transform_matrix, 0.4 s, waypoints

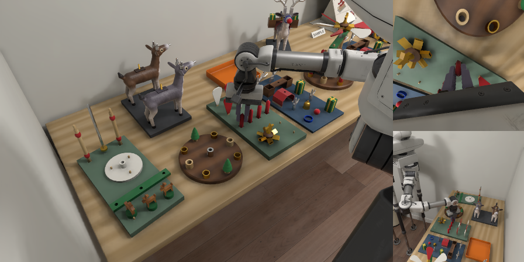R 699 5 56, 1 0 -100, 51 86 0, 13. Base. Camera 43 370 679, 71 -22 -67, -33 -94 -4
matrix: -0.861 0.509 0.007 0.699 0.509 0.861 -0.002 0.005 -0.007 0.002 -1.000 0.056; gripper: 0.013
base: 0.000 0.000 0.000

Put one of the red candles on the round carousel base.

matrix: -0.860 0.510 0.008 0.699 0.510 0.860 -0.002 0.005 -0.008 0.002 -1.000 0.063; gripper: 0.000
